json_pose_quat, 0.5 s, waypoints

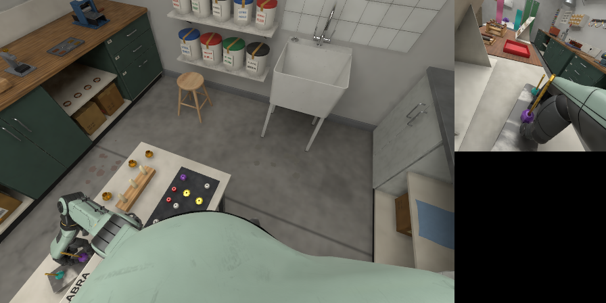R 390 496 44, -24 -10 -97, -38 92 0, 18, tips 20 31 149, 20 82 150, 8 53 80, -14 50 71. Base. Camera 98 -23 953, 53 -18 -83, -32 -95 0
{"arm": {"position": [0.390, 0.496, 0.044], "rotation": [0.128, 0.194, -0.972, 0.024], "gripper": 0.018, "thumb": [0.020, 0.031, 0.149], "index": [0.020, 0.082, 0.150], "middle": [0.008, 0.053, 0.080], "ring": [-0.014, 0.050, 0.071]}, "base": [0.000, 0.000, 0.000]}

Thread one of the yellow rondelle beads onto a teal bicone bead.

{"arm": {"position": [0.390, 0.496, 0.045], "rotation": [0.130, 0.192, -0.973, 0.023], "gripper": 0.023, "thumb": [0.020, 0.028, 0.149], "index": [0.020, 0.085, 0.150], "middle": [0.008, 0.054, 0.085], "ring": [-0.013, 0.049, 0.078]}}
